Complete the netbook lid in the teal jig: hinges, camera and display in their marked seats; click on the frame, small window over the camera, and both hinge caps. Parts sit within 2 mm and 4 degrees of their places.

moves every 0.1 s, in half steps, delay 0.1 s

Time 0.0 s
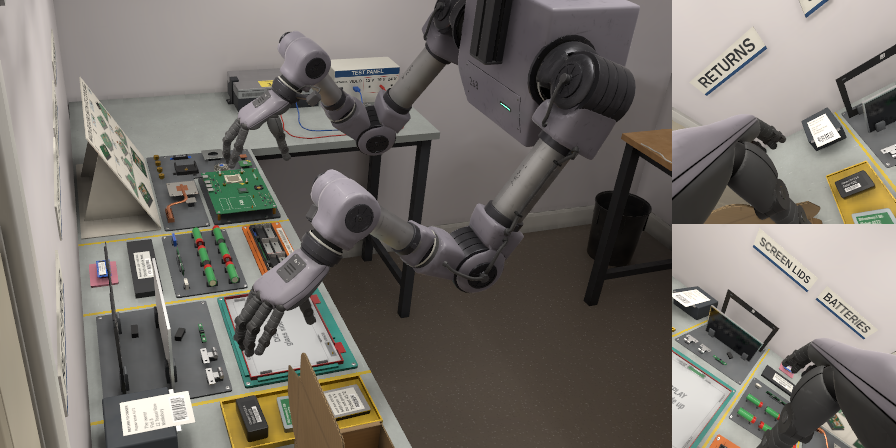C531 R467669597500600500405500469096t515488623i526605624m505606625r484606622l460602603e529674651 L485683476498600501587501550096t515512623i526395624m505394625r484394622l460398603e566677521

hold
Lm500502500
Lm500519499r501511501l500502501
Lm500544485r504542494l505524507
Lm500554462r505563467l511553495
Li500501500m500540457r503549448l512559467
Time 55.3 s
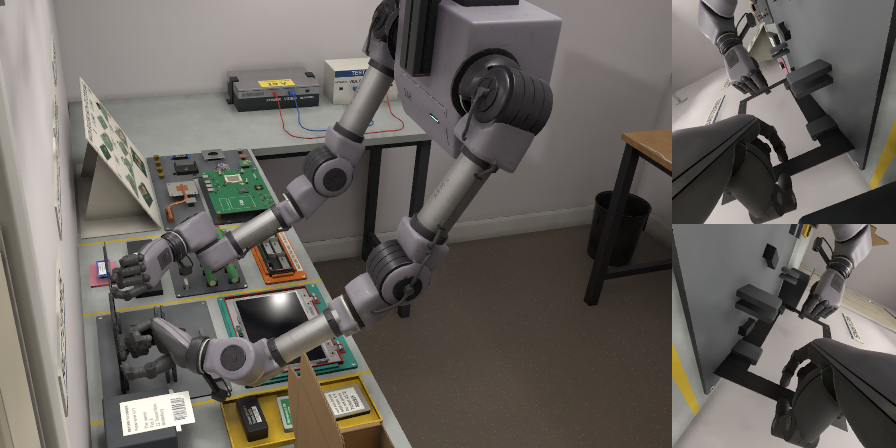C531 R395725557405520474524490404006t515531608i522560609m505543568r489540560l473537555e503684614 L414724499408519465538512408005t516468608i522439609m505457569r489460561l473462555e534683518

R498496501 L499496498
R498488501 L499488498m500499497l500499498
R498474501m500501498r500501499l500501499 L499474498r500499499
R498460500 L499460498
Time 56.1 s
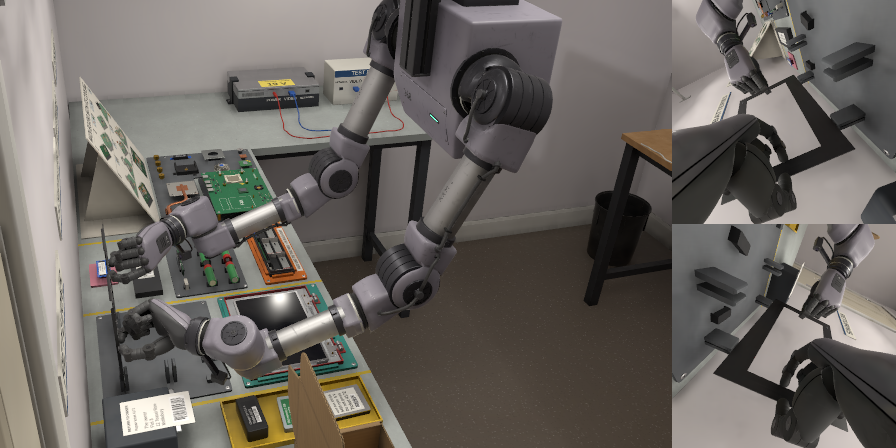C531 R395713557406520474524490403006t515531608i522560610m505545564r488541558l472539553e506686616 L414713499409520465538511408006t515468608i522439610m505456564r488458557l472460552e539685518

R542480515507500479500 L542482515507500479500
R555496518509500471500 L555494518511500472500
R562504522510498468500 L563504520512500468500
R564506523511498466500 L565506521511502466500t501497498
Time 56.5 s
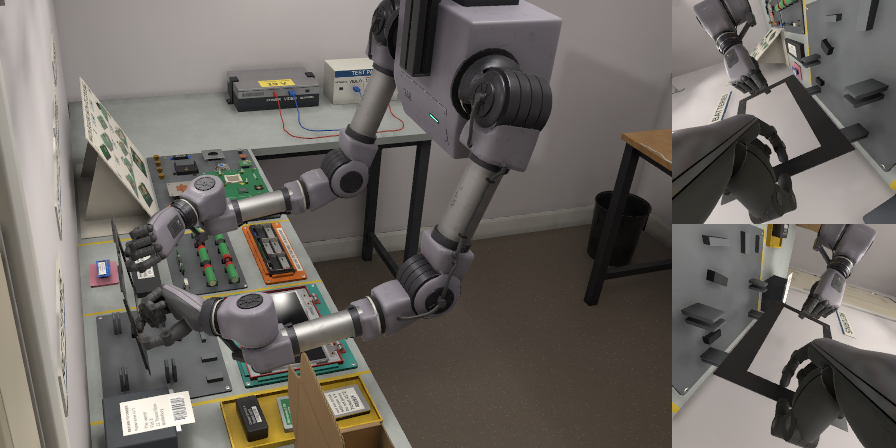C531 R405711560410537476522491403006t515531608i522560609m505545564r488542558l472539553e513689623 L424710502413536466540510409006t515468608i522439610m505456564r488458557l472460552e548689516

R564508523511500466500 L567508521511502466500
R564514523513500466500 L567514521513500464500
R566522523513500464500 L567522521513500464500
R570528526512498462500 L569528522513500464500
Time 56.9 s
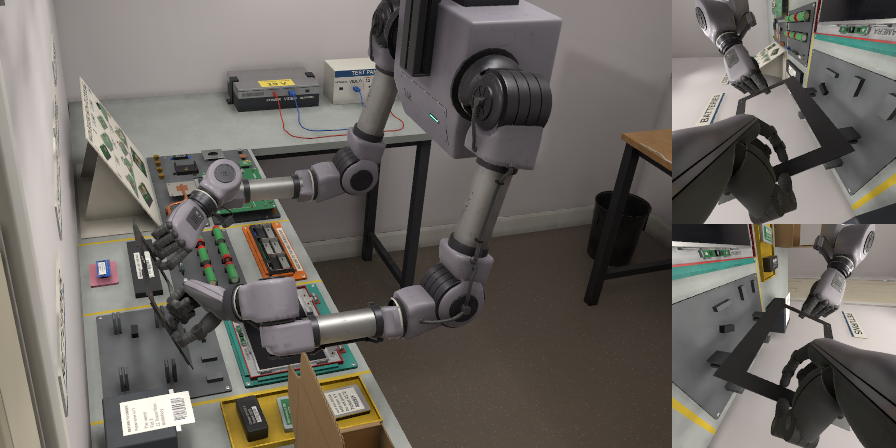C531 R418714564421558480520494402006t515531608i522560610m505545564r488542558l472539553e519691631 L438713507425559470543508410006t516468608i522439610m505456564r488458557l472460552e558691513

R570530526511498464500 L571532522513500464500
R570532524511498464500r500501500 L571532522513502464500
R568534524514500462500 L569532522514502462500
R570534524514500460500 L571532522514502460500
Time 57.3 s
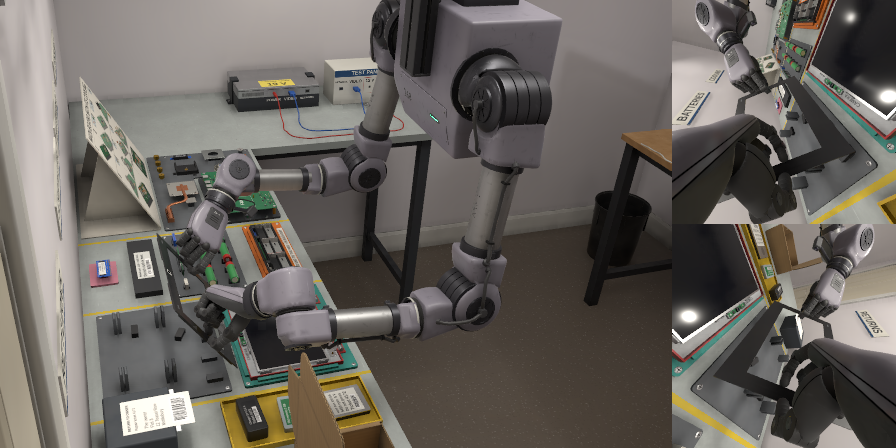C531 R433720569439578485519497402006t516531608i522560610m505545564r488542558l472539553e523691636 L452720512442577476544505410006t516468608i522438610m505456564r488458557l472460552e565691512

R570534526515498458500 L570534524514500460500
R570534526512498460500 L570534524514500460500
R570534524512500460500 L570534524514502460500t500498499
R570534524514500460500 L569534522514502460500
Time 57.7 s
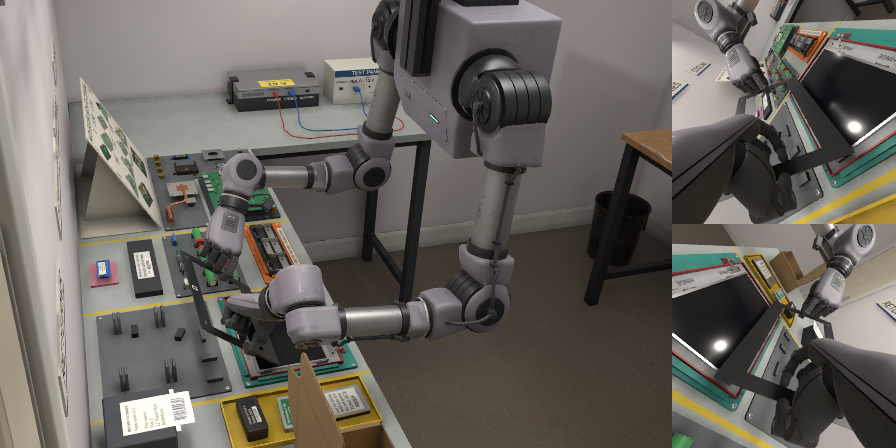C531 R448728574462592493519501402006t516531608i522560610m505545564r488542558l472539553e526692639 L468727517466592484545501411005t516468608i522438610m505456564r488458557l472460552e569691511

R566534523514498460500 L569534522514502460500i500505497
R564536523512498460500 L567536521514500460500
R562536522512498462500 L563538520514500462500
R559536519511498466500 L557536519511502466500t501498500
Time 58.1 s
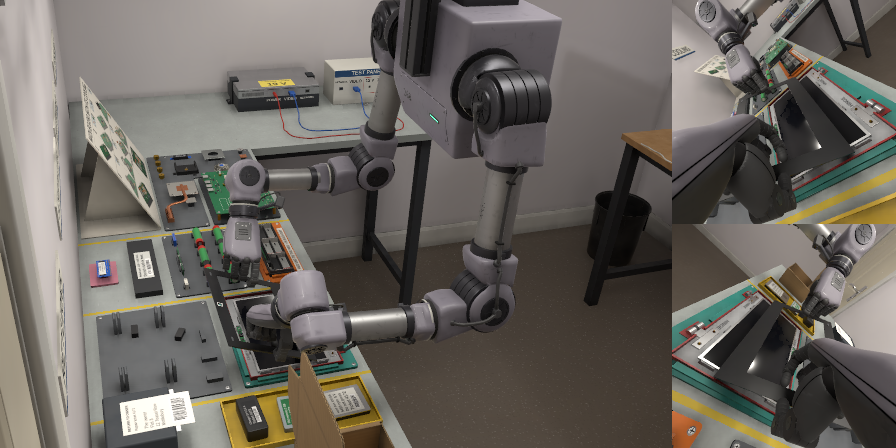C531 R463735579488599502519504402006t516531608i522561610m505545564r488542558l472539553e528692640 L482735521491599493545497411005t516467607i522438610m505456564r488458557l472460552e571692512

R546530516509500473500 L546530514509502473500
R532524510507500479500 L532522510507502481500
R519514507 L519514507505500489500
R508506502501498494500t500503499 L508506502503500495500
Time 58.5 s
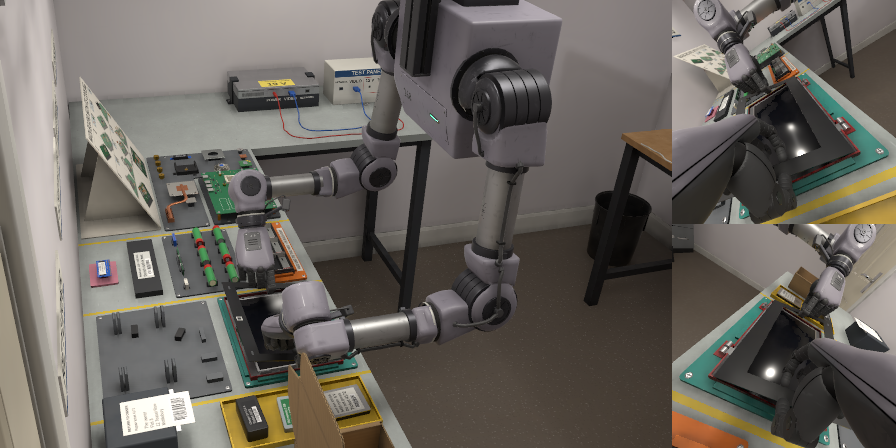C531 R472741582505600508520507402006t516531608i522561610m505545564r488542558l472539553e530692639 L491740524508600498544494410005t516467608i522438610m505456564r488458557l472460552e572692513

hold
R500500500
hold
R500502500
R500504500 L500502500
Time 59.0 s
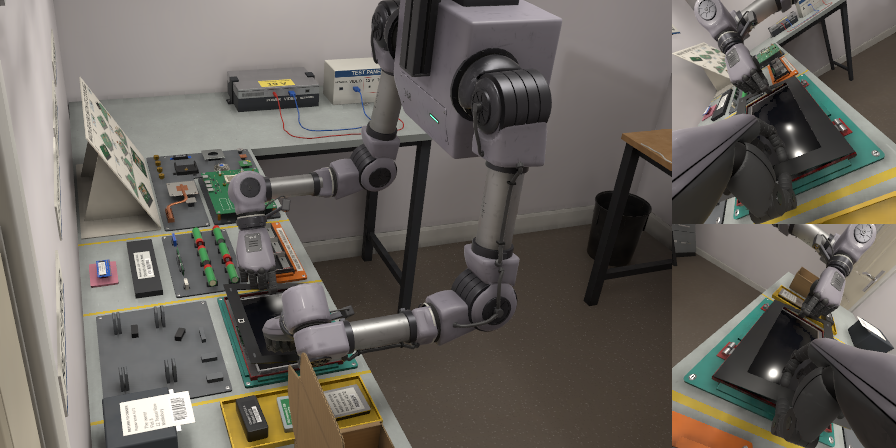C531 R473741582507599509520507402006t515531608i522561610m505545564r488542558l472539553e530692639 L492741525510600498544494410005t516467608i522438610m505456564r488458557l472460552e572692513

R500506500 L500506500
R502508500 L500510500
R502510500498500500500 L500512500502502500500
R502512500 L500512498t500498499
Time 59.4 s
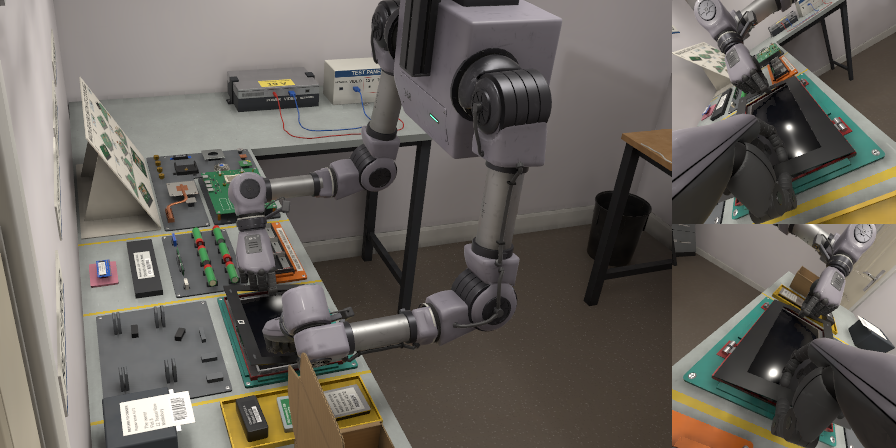C531 R473742582507599509520507402006t515531608i522561610m505545564r488542558l472539553e530692639 L492742525510600498544494410005t516467608i522438610m505456564r488458557l472460552e572692513

R500512500 L498510500500502500500
R500512500 L498510500
R500510500 L500508500
R500508500 L500506500
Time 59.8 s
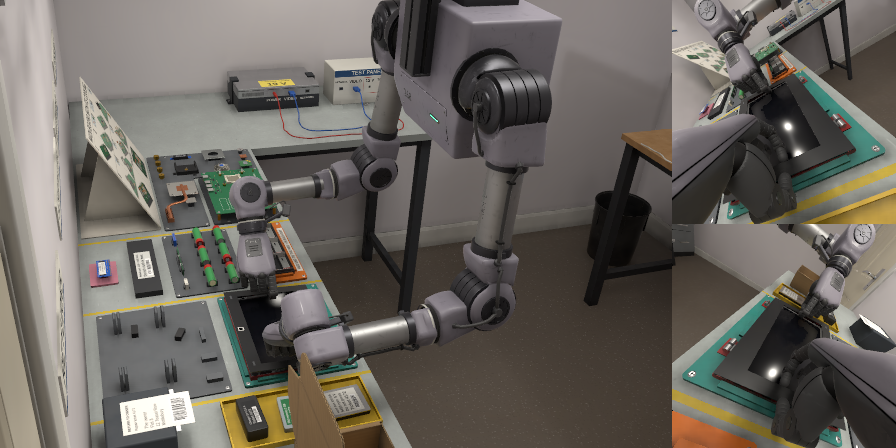C531 R473744582507599508520507402006t515531608i522561610m505545564r488542558l472539553e530692639 L492744524510599498544494410005t516467608i522438609m505456564r488458557l472460552e572692513

L500504498
hold
L500502500
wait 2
Rt500501499i500497499 Lt500499500i500503499
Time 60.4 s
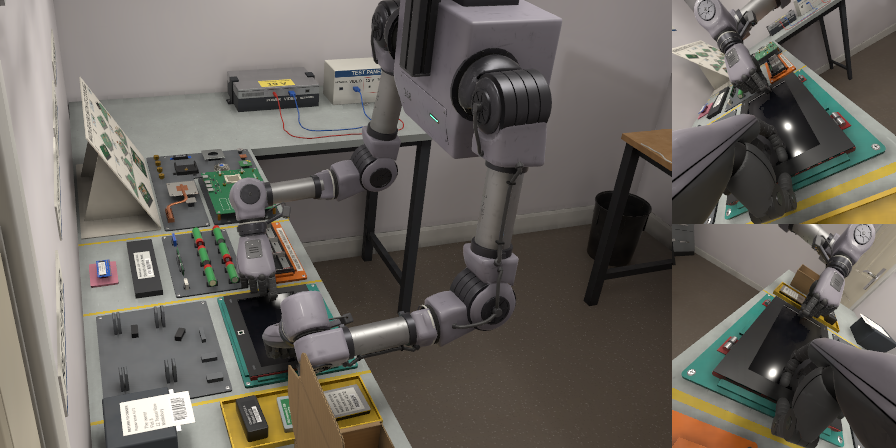C531 R473745582507599508520507402006t515531609i522561609m505545564r488542558l472539553e530692639 L492745524510600498543494410006t516468608i522438609m505456564r488458557l472460552e572692513

Rt500500501i500499500 Lt500499500i500500501
Rt500499500i500501500 Lt500501500i500499500
hold
Rt500498500i500502500 Lt500502500i500498500
Rt500498500i500502500 Lt500502500i500498500
Rt500495500i501506500m500500501 Lt500505500i500495500
Rm500499505r500499504l500499503 Lt500505500m500501502r500501502l500501502
Rm500499507r500499505l500499505 Lm500501505r500501505l500501504
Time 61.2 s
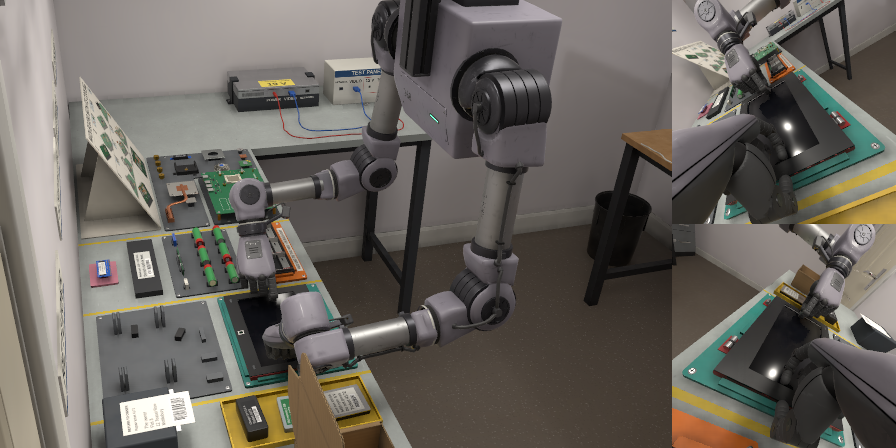C531 R473745582507599508520507402013t515527608i523566609m505544565r488542558l473539553e530692639 L492745524510600498543494410012t516472608i523434609m505456564r488458557l472460552e572692513

Rm500499507r500499505 Lm500500506r500501506l500501505
R502498500500500502500m500500505r500499504l500499503 L500496500500500502500m500500506r500501505l500501505
R502492500499500506500r500499503l500499502 L500492498499500506500m500500505r500501504
R499490506498500508500r500499502 L504490493498500508500
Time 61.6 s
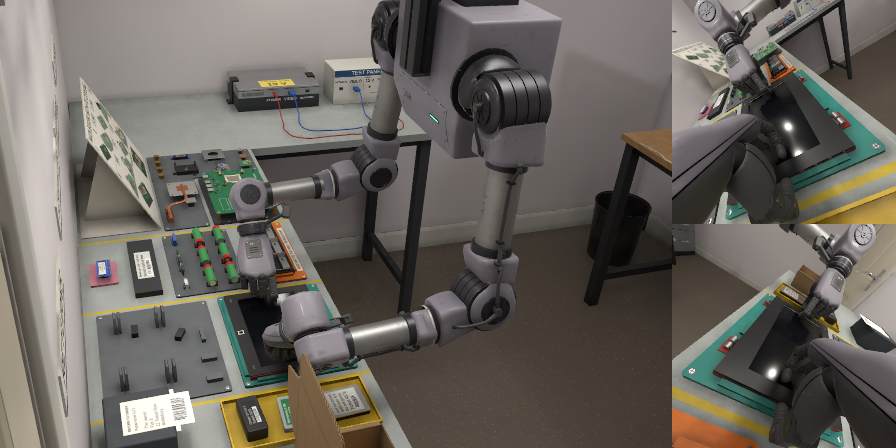C531 R473745582506600508520507402015t515525608i523568609m505543573r489541564l473538558e530692639 L492744524509600498543495410015t516474608i523432609m505456572r489460564l473462558e572692513

R494490517498500510500m500500501l500500501 L508490485498500508500l500500501
R490494522498498508500r500500501 L508494477498500508500
R490500524497498505500 L506500475496500507500
R492506516497500503500 L505506481
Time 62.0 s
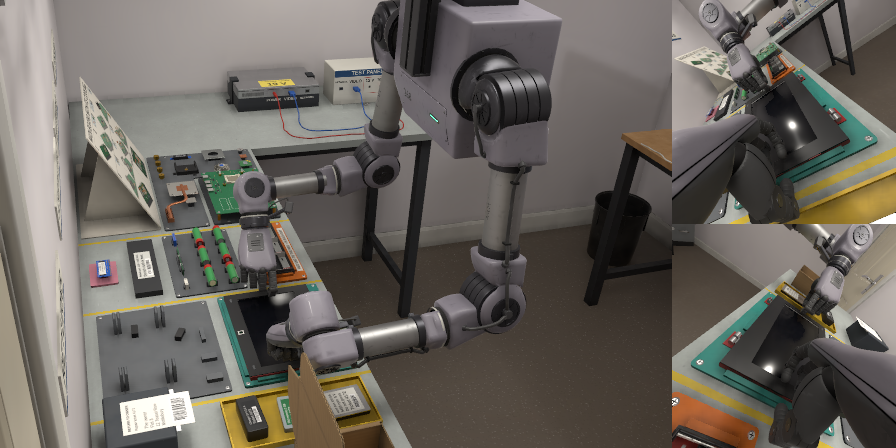C531 R471743586500600506521506402015t515525608i523568609m505543574r489540566l473537559e532692643 L493743521503600497544496410015t516474608i523432609m505457574r489460566l473462559e576691511

R496512509 L502512492500500502500
R499516504 L500516498
R500518500 L500518500
R500520502 L502520500i500500502
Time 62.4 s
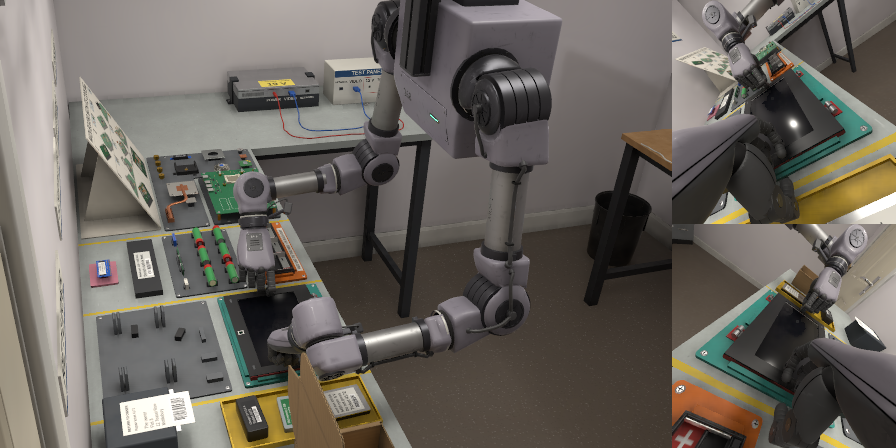C531 R470745587499600505520505402015t515525608i523567608m505543574r489540566l473537559e531691645 L493745519501600497544496410015t516474608i523433608m505457574r489460566l473462559e577691509

R499522504i500501503 L502520499
Ri500502505 L503520497i500498504
R499518506i500503506 Li500497505
Ri500504507 Li500497506
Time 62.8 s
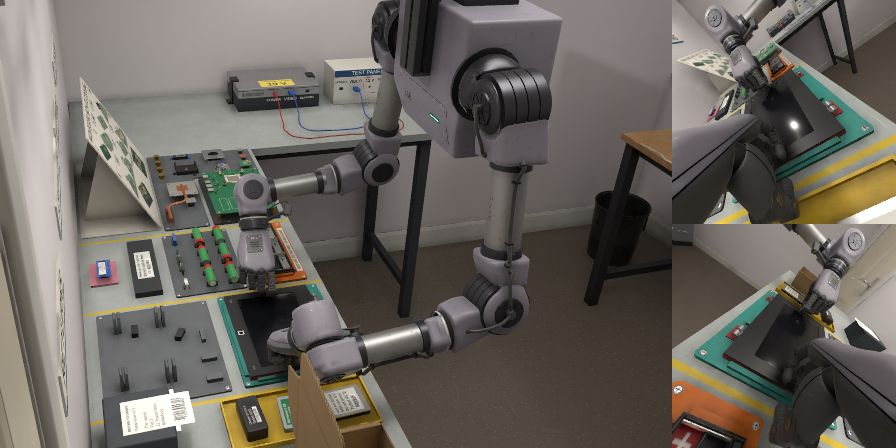C531 R471745587500600503521503402014t515525608i523565606m505543574r489540566l473537559e531691645 L493745520501600498543498410013t516474608i523435606m505457574r489460566l473462559e577691509

Ri500504507 L503518495i500496507
Ri500505508 Li500495507
R499516506i500506508 L503516495i500494507
R499510506 L503510495i500494507
R499498506505500503500i500507507 L503498495i500493507
R500484506i500507507 L501484496i500493507
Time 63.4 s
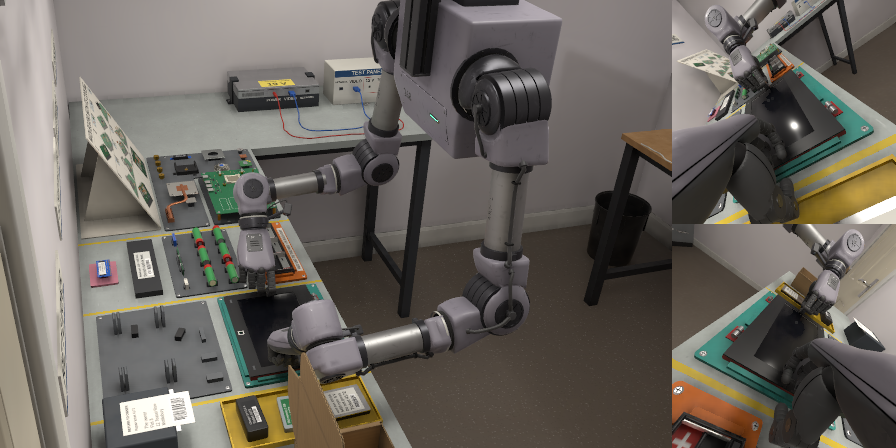C531 R471745587500600503521503402014t515525608i523565609m505543574r489540566l473537559e531691645 L493745520501600498543498410014t516474608i523434608m505457574r489460566l473462559e577691509

R503468511502500507500i500507505 L496470501495500503500
R511454521497498514500i500504502 L488458505495502511500
R518448535493496521500i500497496 L483452508493506519500i500503496
R525448548491494527500i500495495 L479454511492508525500i500505495
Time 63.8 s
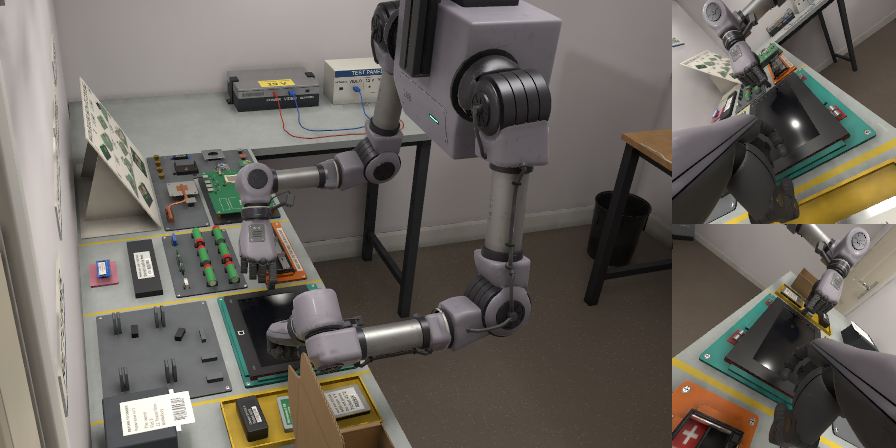C531 R471739589494600504521505402018t515525608i523573615m505543574r489540566l473537559e533691649 L492739519498600495543497410017t516474608i523428615m505457574r489460566l473462559e578691509

R527450554490492531500i500496496 L470454513491510529500
R529450557488492532500 L467456514492510531500
R530450559487492534500 L467458514492510531500
R529452557487492534500i500500499 L472464512493508529500
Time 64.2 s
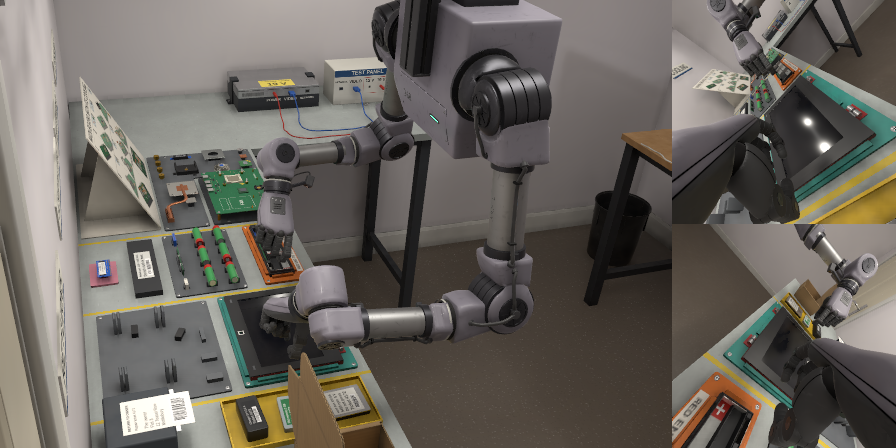C531 R476728599474596496525503403015t515525608i523568610m505543574r489540566l473537559e542683670 L485729522478597490538499407015t516474608i523432610m505457574r489460566l473462559e579691511

R527454554487492534500 L475470508492508525500
R526456552488492532500 L482478506494506517500
R522462545489494526500 L489488503498504510500
R514474533493496519500 L496496501
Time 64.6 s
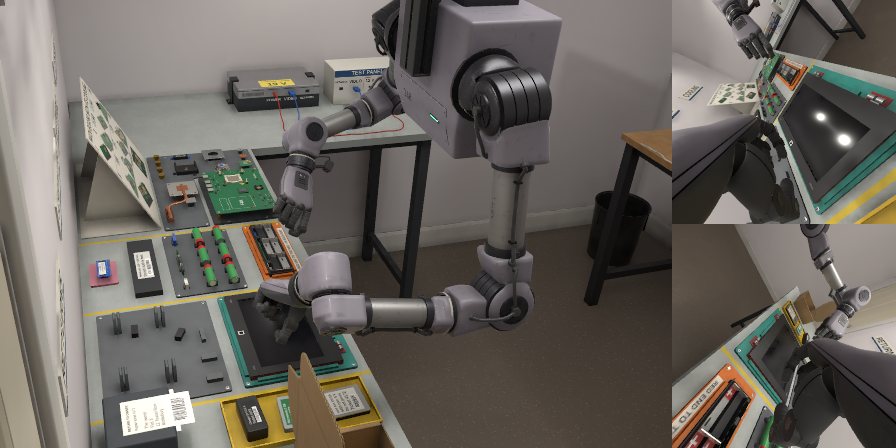C531 R481717610453587486530501405015t515525608i523568609m505543574r489540566l473537559e546662696 L480722523461591487532501405015t516474608i523432610m505457574r489460566l473462559e580691513

R508486518497498512500 L500500500500500502500
L500500500
R500500502500500502500 L500500500
hold
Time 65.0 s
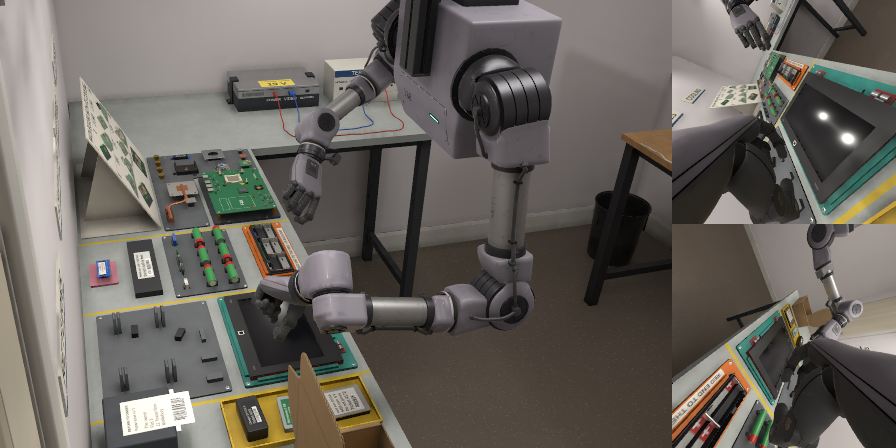C531 R483713614445582482532501405015t515525608i523568609m505543574r489540566l473537559e544649706 L479722524459590487532501405015t516474608i523432610m505457574r489460566l473462559e580692514

hold
Lt500501502i500499502
Lt500506508i501491509
Lt499520515i501478515
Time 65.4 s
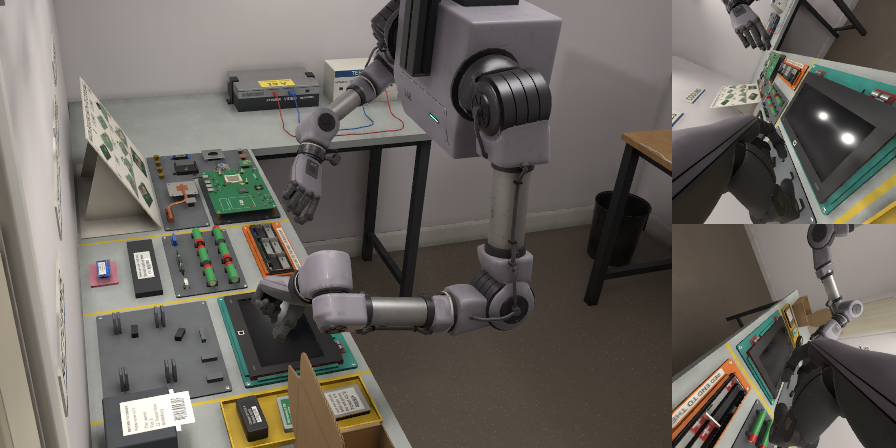C531 R483713614445582482532501405015t515525608i523568609m505543574r489540566l473537559e544649705 L479722524459590487532501405016t515475609i523431612m505457574r489460566l473462559e580692514

Lt500529513i503471512
Lt500529506i502475504
Li501486499
Lt500509499
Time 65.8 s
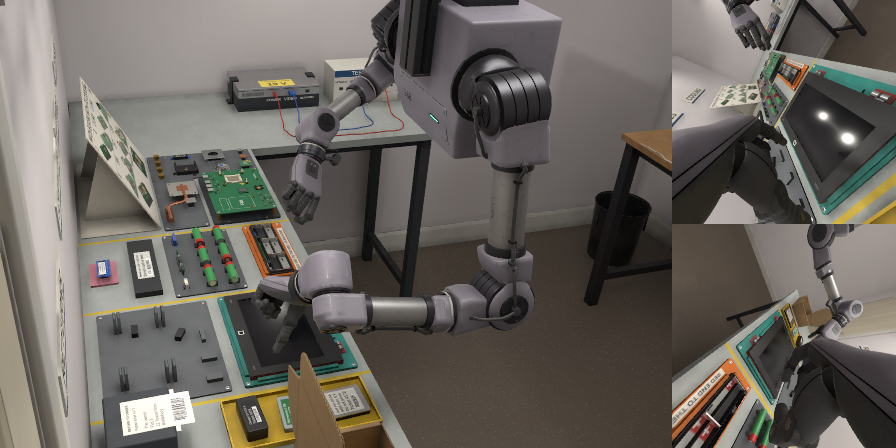C531 R483713614445582482532501405015t515525608i523568609m505543574r489540566l473537559e544649705 L479722524459590487532501405065t515507624i526398625m505457574r489460566l473462559e580692514

Lt500503499
hold
L493502502t500493501i500503501
L483504508500502502500t500489502i499507501
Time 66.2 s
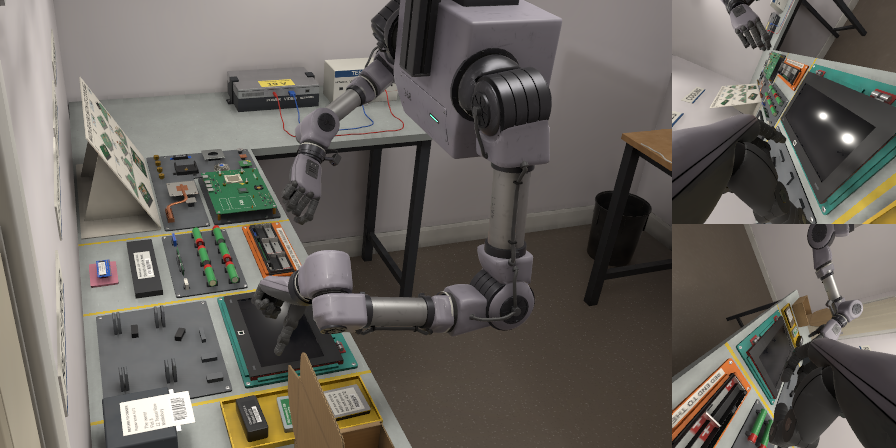C531 R483713614445582482532501405015t515525608i523568609m505543574r489540566l473537559e544649705 L479722524459590487532501405071t515512623i526396625m505457574r489460566l473462559e580692514

L465506518501504502500t500487501i499510501
L444508527503506505500t500488500i499509499
L428510533502510507500t500489500
L420514537502510507500t500490500i500505499
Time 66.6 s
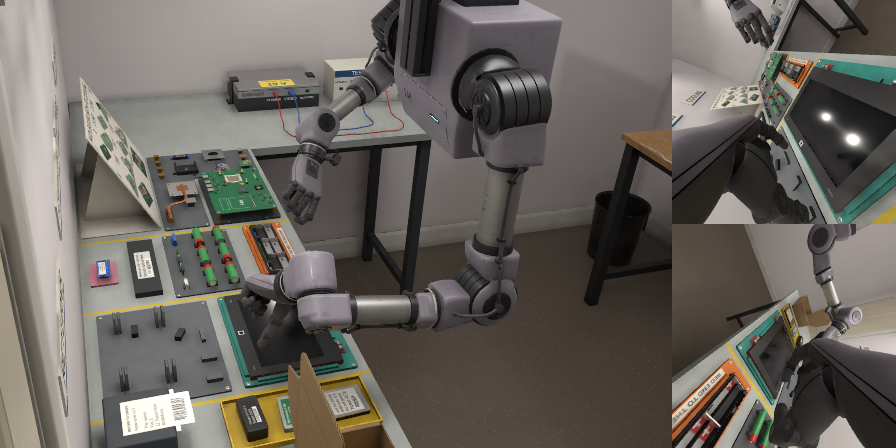C531 R483713614445582482532501405015t515525608i523568609m505543574r489540566l473537559e544649705 L471723528457590490529503404048t515496624i525408626m505457574r489460566l473462559e574692518

L418514537502510507500t500490500i499507500
L420514537502510507500t500489500i499510500
L418512537504510507500i499511500
L420512537504510507500t500499500i499511500
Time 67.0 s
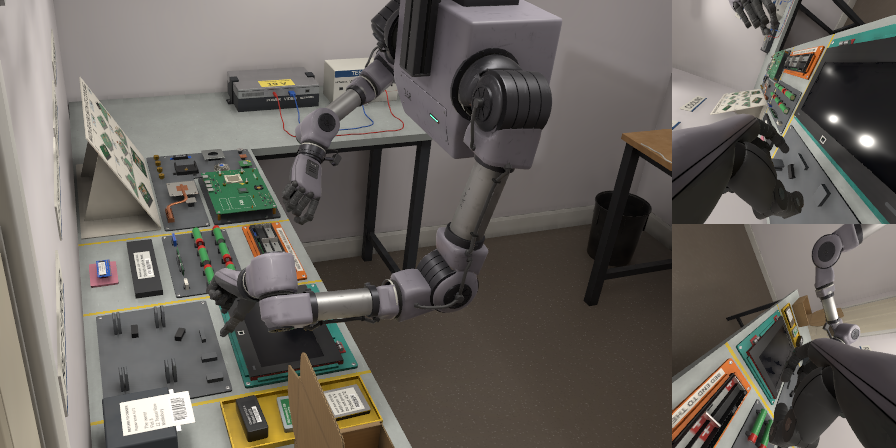C531 R483713614445582482532501405015t515525608i523568609m505543574r489540566l473537559e544649705 L454726536452588495521506402031t515483625i524418625m505457574r489460566l473462559e558691525

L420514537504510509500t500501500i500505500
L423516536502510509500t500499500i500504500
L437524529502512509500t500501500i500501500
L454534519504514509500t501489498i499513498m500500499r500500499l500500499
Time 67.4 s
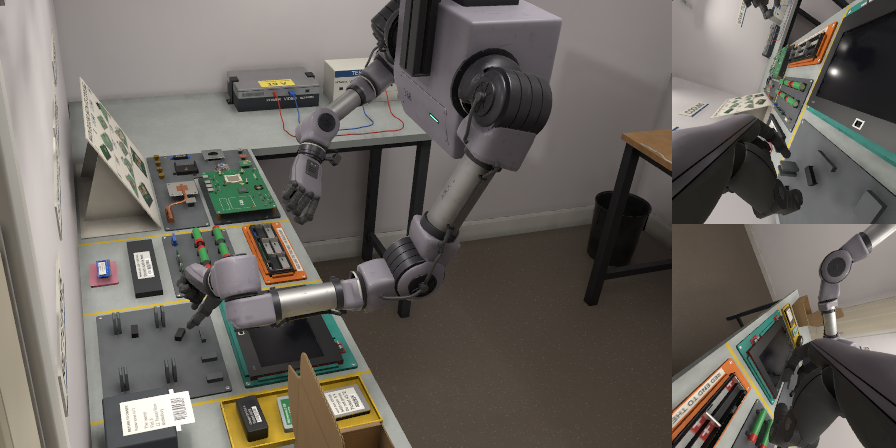C531 R483713614445582482532501405015t515525608i523568609m505543574r489540566l473537559e544649705 L437729544447585501513509401026t515482625i523426625m505457574r489460566l473462559e542687527

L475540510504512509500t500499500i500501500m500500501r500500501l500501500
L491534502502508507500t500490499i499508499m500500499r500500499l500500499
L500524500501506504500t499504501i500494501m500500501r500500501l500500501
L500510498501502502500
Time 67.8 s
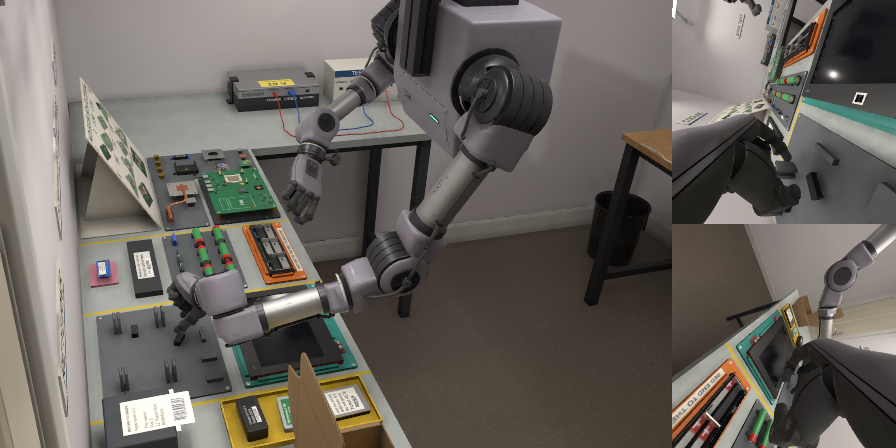C531 R483713614445582482532501405015t515525608i523568609m505543574r489540566l473537559e544649705 L432736546443582507505512401015t515475624i522433625m505456574r489460566l473462559e535684525

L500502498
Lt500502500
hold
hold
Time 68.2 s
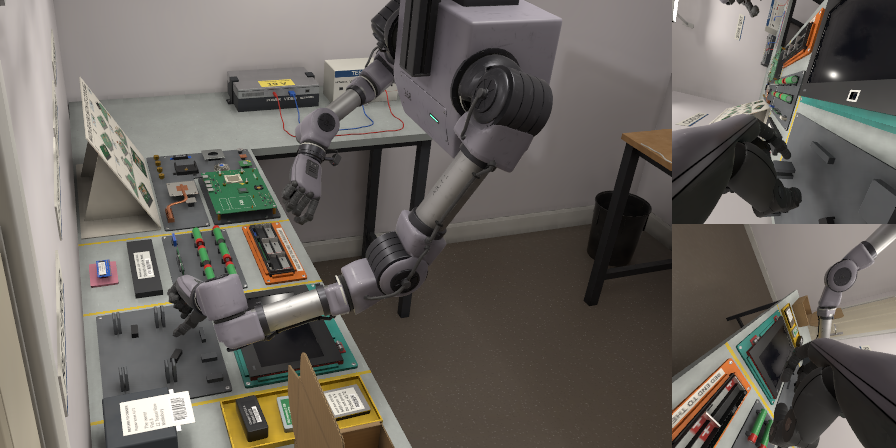C531 R483713614445582482532501405015t515525608i523568609m505543574r489540566l473537559e544649705 L432737546443581508505513401023t515480625i523427626m505457575r489460567l473462560e534684525

hold
L500492500
L502482500
L504468499
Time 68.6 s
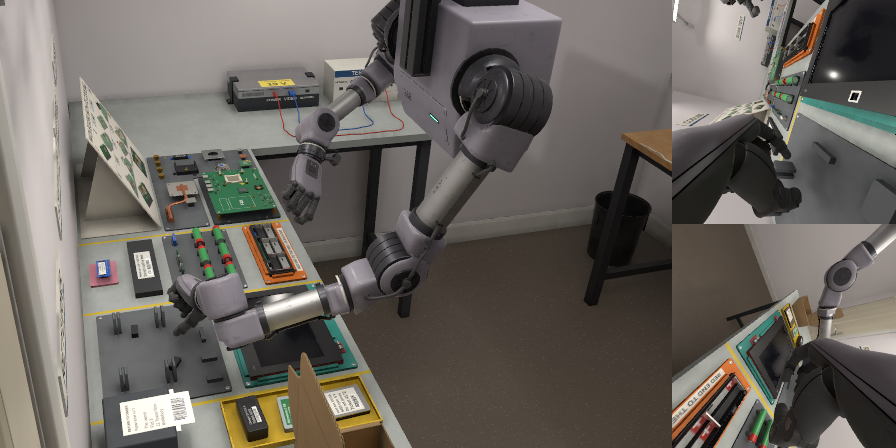C531 R483713614445582482532501405015t515525608i523568609m505543574r489540566l473537559e544649705 L432736546443581508505512401023t515480625i523427626m505457575r489460567l473462560e534684525

L514460495t500501500i500499500
L535460484498498500500t500505500i500495500
L561468472496494499500t501508500i501492500
L584476462496492499500t500510500i501490500
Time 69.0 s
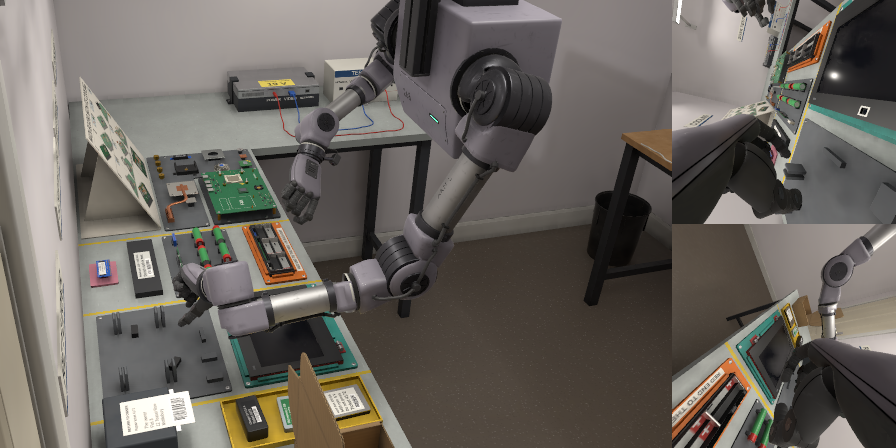C531 R482713614445582482532501405015t515525608i523568609m505543574r489540566l473537559e544649705 L437728544442582506506511401028t515483625i523424626m505457575r489460567l473462560e539686526

L597480459498492500500t500511500i501490500
L603482454496492499500t500510500i501491500
L605482452496490499500t500506500
L605484452496490499500
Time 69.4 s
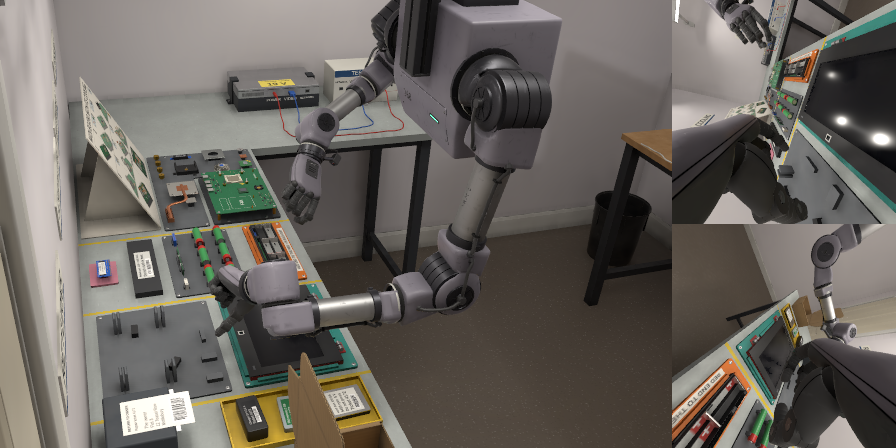C531 R483713614445582482532501405015t515525608i523568609m505543574r489540566l473537559e544649705 L457724534443582500512508401047t515496625i524411626m505457575r489460567l473462560e559691523

L603484452496490499500
L603484452496490501500
L603484452496490501500
L603484452496492499500
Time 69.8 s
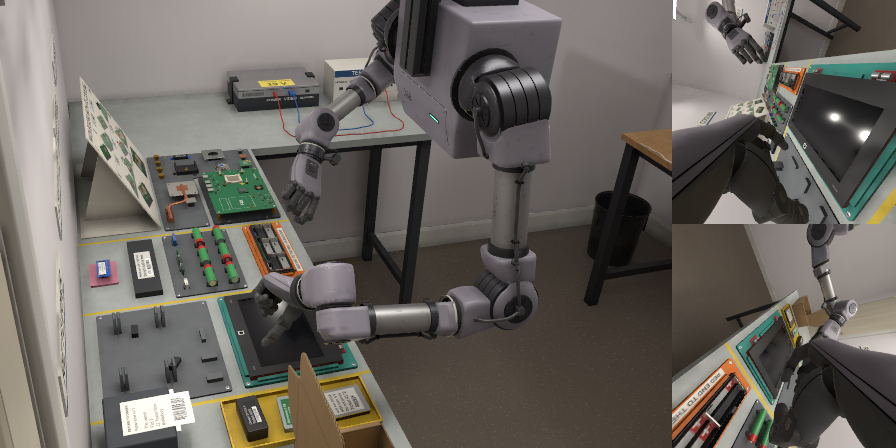C531 R483713614445582482532500405015t515525608i523568609m505543574r489540566l473537559e544649705 L479720524443582494519506402049t515497625i524410626m505457575r489460567l473462560e582691514

L606482451496490499500
L603482452496490499500
L603484452496490499500
L598484455496492501500
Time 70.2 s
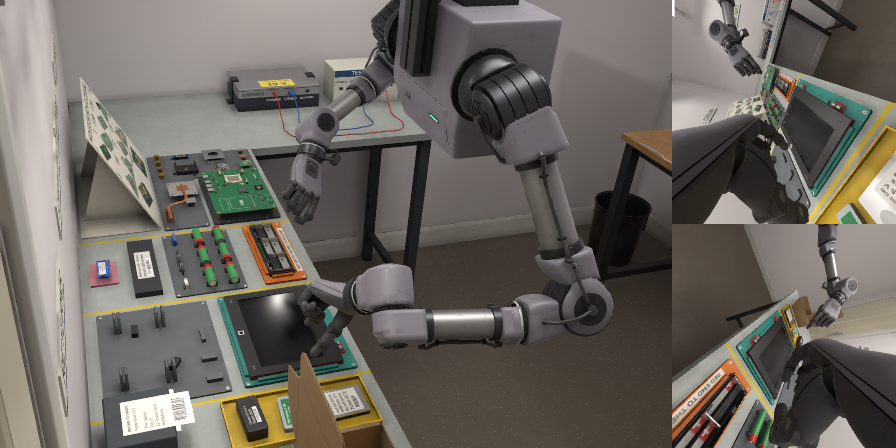C531 R483713614445582482532500405015t515525608i523568609m505543574r489540566l473537559e544649705 L500716514444582488526503403049t515497625i524410626m505457575r489460567l473462560e606680496

L591484457496492501500
L568488468496494501500
R500500500 L543494478496496499500
L519498490
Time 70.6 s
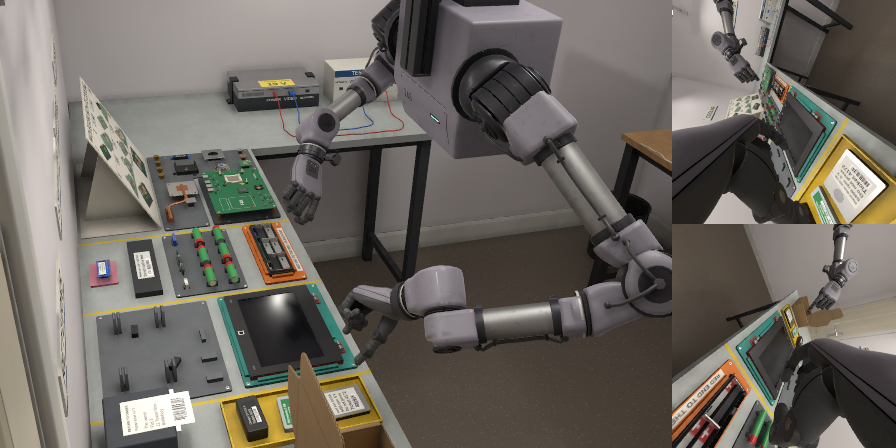C531 R483713614445582482532500405015t515525608i523568609m505543574r489540566l473537559e544649705 L517713506445582483531501405049t515497625i524410626m505457575r489460567l473462560e622655473

L507500498500498500500
hold
hold
Ri500500501
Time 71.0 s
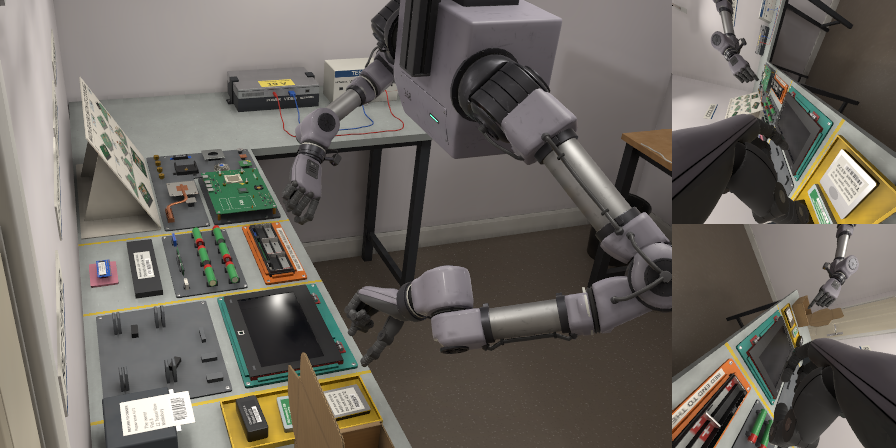C531 R483713614445582482532501405015t515525608i523568609m505543574r489540566l473537559e544649705 L519713506445582482532500405049t515497625i524410626m505457575r489460567l473462560e623649469

Rt500498504i500504506
Rt500488512i501515514
Rt500474515i502528514
Rt500468510i502527508
Ri502520501
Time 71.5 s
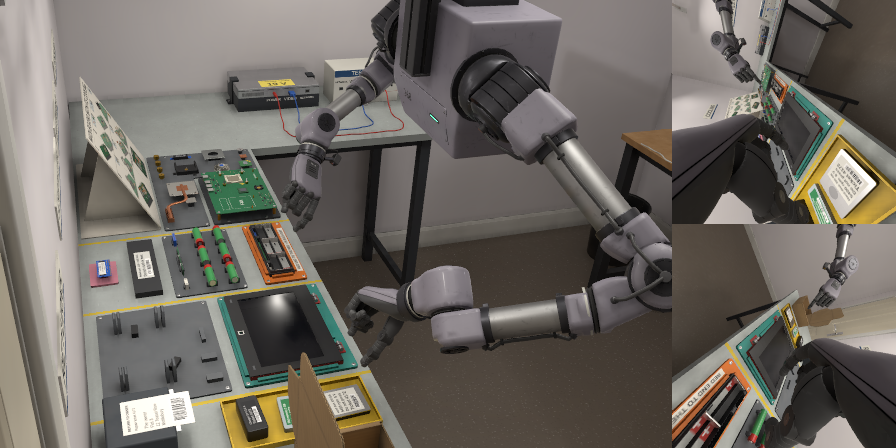C531 R483713614445582482532501405046t515506623i525591625m505543574r489540566l473537559e544649705 L519713506445582482532500405049t515497625i524410626m505457575r489460567l473462560e623649470

Rt500488499
hold
hold
R488502489t500505501i499496501
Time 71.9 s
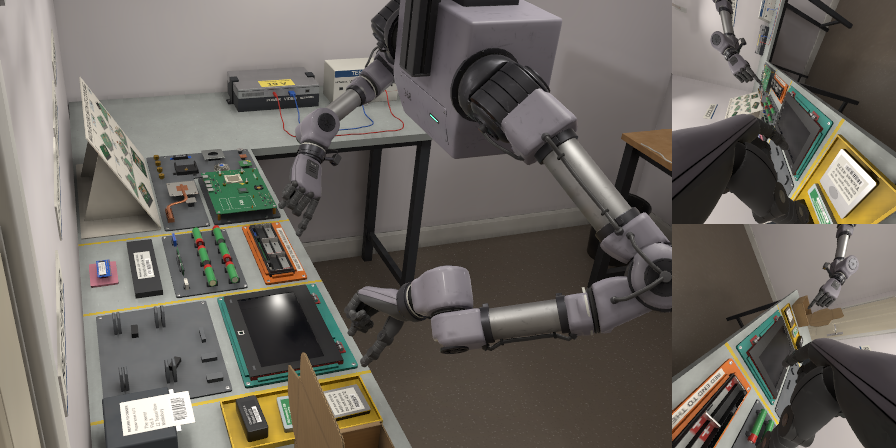C531 R483713614445582482532501405070t515489623i526605625m505543574r489540566l473537559e544649705 L519713506445582482532500405049t515497625i524410626m505457575r489460567l473462560e623649470

R473506475500502498500t500509501i499492501
R452510455499504498500t500512501i499490501
R433514440499504498500t500511500i499490500
R421518428499504496500t500511500i499490500
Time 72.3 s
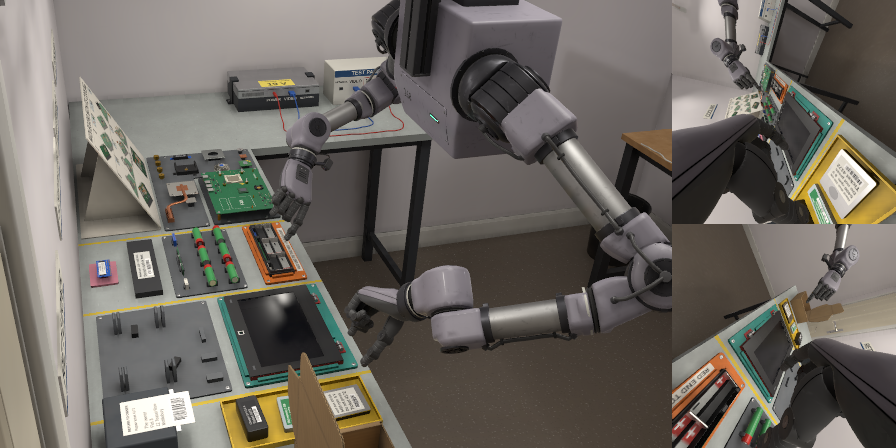C531 R476715608446582483530500405054t515500624i525595626m505543574r489540566l473537559e546660698 L519713506445582482532500405049t515497625i524410626m505457575r489460567l473462560e623649470

R417518421500506494500t500510500i499490500
R415516421498506493500t500511500i499490500
R415516421497506495500t500511500i499489500
R416518423499506496500t500509500i499490500
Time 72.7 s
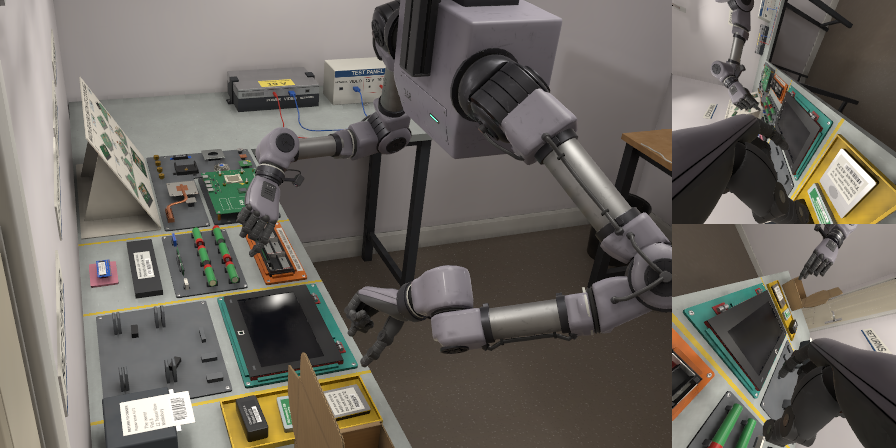C531 R459719593449584484527498404035t515513624i524582626m505543574r489540566l473537559e540682671 L519713505445582482532500405049t515497625i524410626m505457575r489460567l473462560e623649470

R419518422499506496500t501513499i499486498m500500499r500500499l500500499
R418516423499506496500t500496500i500499500m500501500r500499500l500500501
R416516423499506496500t500496500i500501500m500500501r500500501l500500501
R416516423499506496500t500499500i500501500m500500501r500500501
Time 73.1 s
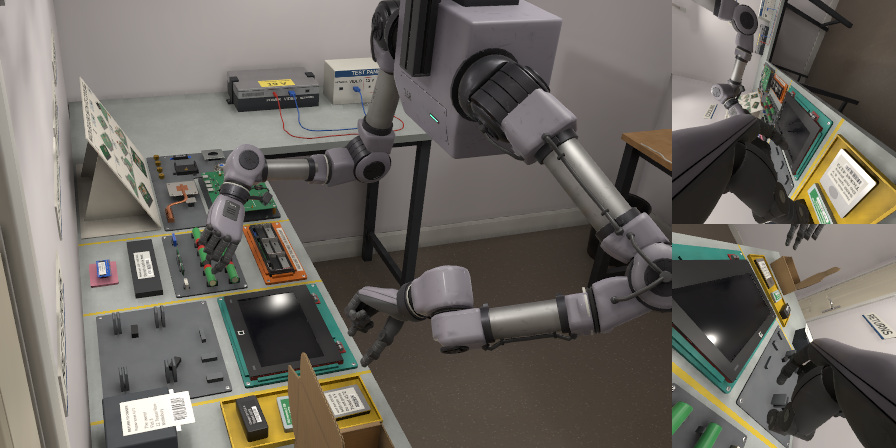C531 R441723577451586485523496403023t515519624i523572625m505544574r489540566l473537560e527690647 L519713505445582482532500405049t515497625i524410626m505457575r489460567l473462560e623649470

R417518421499506496500t500502500i500500501
R418518423499506496500i500501500
R416518425499506496500i500501500
R417520427499506496500
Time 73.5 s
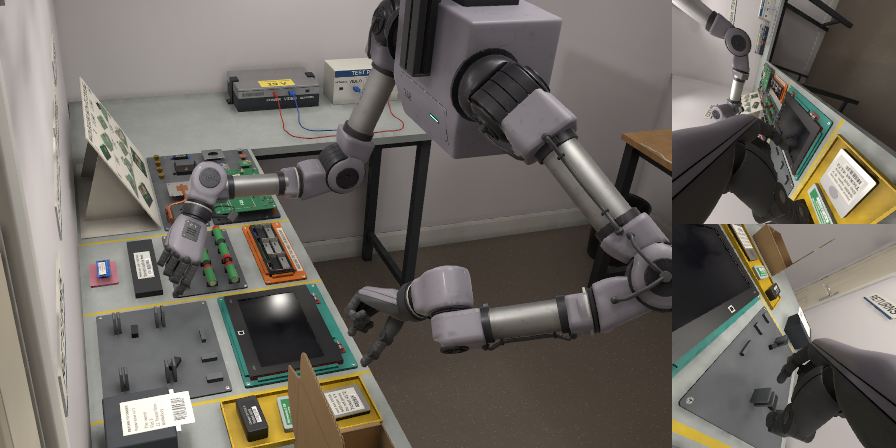C531 R424727560454588486519495402024t515519624i523573626m505543575r489540567l473537560e511688629 L519713506445582482532500405049t515497625i524410626m505457575r489460567l473462560e623649470

R426522436499506496500
R444532451497508495500
R463540468498510493500
R483540487498510493500
